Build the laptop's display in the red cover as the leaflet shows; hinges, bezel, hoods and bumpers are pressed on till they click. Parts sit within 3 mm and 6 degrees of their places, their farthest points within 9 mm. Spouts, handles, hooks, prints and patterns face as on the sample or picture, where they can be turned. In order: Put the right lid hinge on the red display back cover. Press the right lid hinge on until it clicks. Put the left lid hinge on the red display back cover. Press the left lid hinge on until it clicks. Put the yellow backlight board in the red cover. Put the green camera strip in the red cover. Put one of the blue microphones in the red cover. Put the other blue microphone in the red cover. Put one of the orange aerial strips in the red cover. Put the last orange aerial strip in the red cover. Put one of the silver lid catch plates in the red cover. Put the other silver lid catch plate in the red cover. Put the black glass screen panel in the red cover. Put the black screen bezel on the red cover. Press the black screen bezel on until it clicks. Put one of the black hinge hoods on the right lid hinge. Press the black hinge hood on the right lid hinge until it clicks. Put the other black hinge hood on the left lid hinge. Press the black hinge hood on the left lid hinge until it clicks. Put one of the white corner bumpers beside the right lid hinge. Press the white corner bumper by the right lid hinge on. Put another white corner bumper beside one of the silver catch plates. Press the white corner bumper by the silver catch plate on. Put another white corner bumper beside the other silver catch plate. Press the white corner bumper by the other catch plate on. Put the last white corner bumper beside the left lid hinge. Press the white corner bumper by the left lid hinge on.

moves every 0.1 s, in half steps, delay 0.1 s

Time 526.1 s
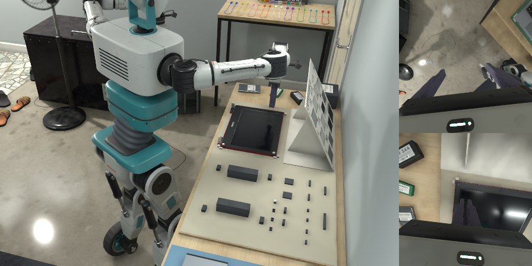C535 R586731638500600500473500404010e565647568 L452714730500600500557500418128e380640707

R549532516
R525532505
R512522500
R507512499
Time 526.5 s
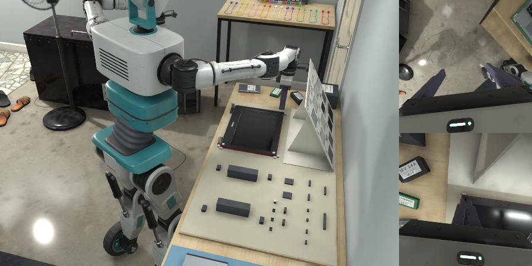C535 R597737642499600500474499403010e561654578 L452714730500600500557500418128e380640707

R504506500
hold
R500502500
hold
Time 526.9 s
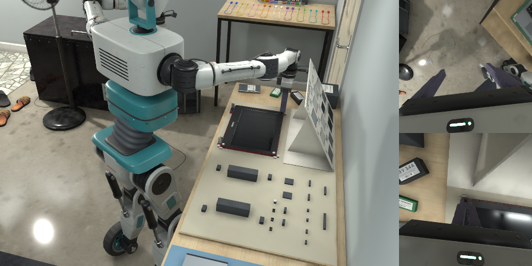C535 R598739642500600500474500403010e561655579 L452714730500600500557500418128e380640707

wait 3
R501508498
R501516498
R500516500
R500510500
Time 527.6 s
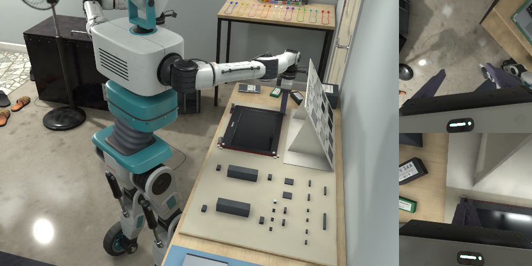C535 R598741642500600500474500403010e561656579 L452714730500600500557500418128e380640707

hold
hold
R500500500500500500504
hold
hold
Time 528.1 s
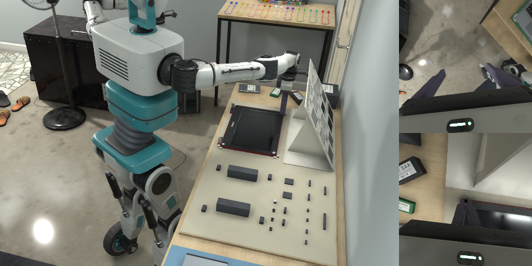C535 R598742642500600500474500403010e561656579 L452714730500600500557500418128e380640707

hold
hold
R500496500
R500490500
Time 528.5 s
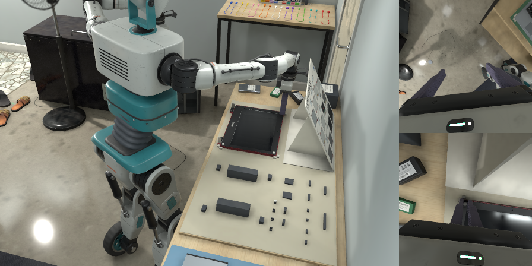C535 R598742642500600500474500403014e561656579 L452714730500600500557500418128e380640707

R500488500
R500488500
hold
hold
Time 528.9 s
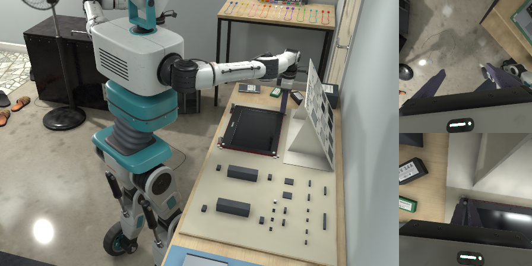C535 R598739642500600500474500403014e561655579 L452714730500600500557500418128e380640707

R500502500500500500486
hold
hold
hold
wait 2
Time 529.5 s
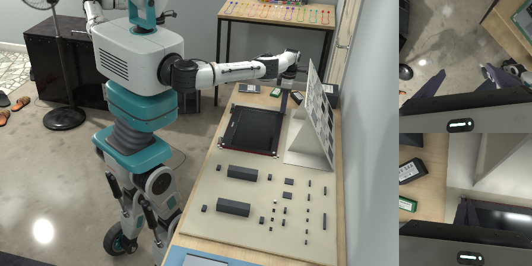C535 R598740642500600500474500403000e561655579 L452714730500600500557500418128e380640707

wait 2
R500506500
R500514500
R500520500
R500520500
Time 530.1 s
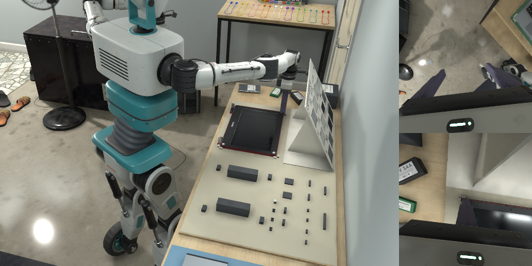C535 R598741642500600500474500403000e561656579 L452714730500600500557500418128e380640707

R500526500
R500532500
R501534498
hold
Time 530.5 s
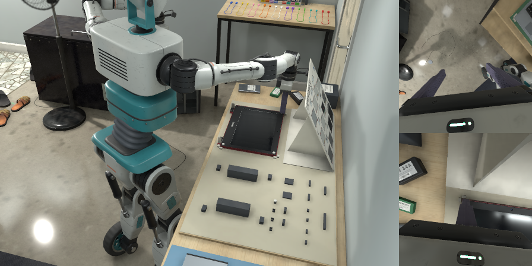C535 R598742642500600500474500403000e561657580 L452714730500600500557500418128e380640707

hold
R499514497
R499494497
R498460495
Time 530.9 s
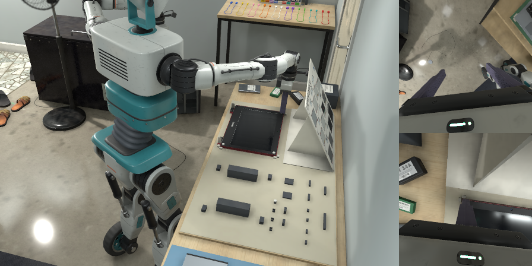C535 R598742642500600500474500403000e561656579 L452714730500600500557500418128e380640707

R495430484501500498525
R487444449
R478478412e527468394
R475496397e520478383
